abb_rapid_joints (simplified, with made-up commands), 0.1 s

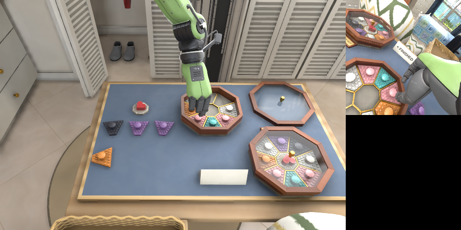R joints -58 115 123 -42 126, 396 -372 87, -1 0 -100, 97 -25 -1, 14, tips 15 26 124, 16 68 126, 6 43 74, -10 40 66. Torso joints 710. Base. Camera 795 -650 604, -59 29 -75, 43 90 1
MoveAbsJ [-58.5,114.5,122.7,-41.9,126.4], v10, fine, tool0;
g_MoveTo 14.1;
Set_thumb [14.8,26.3,124.3];
Set_index [15.5,67.6,125.8];
Set_middle [6.3,43.2,74.1];
Set_ring [-9.9,39.8,66.3];
Set_torso [710.3];
Set_base [0.0,0.0,0.0];

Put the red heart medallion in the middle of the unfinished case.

MoveAbsJ [-57.7,113.5,123.1,-42.2,125.3], v200, fine, tool0;
Set_thumb [15.5,26.4,124.4];
Set_index [15.3,67.6,125.7];
Set_middle [6.3,43.3,74.3];
Set_ring [-10.0,39.8,66.3];
Set_torso [738.4];
Set_base [0.1,0.0,0.0];
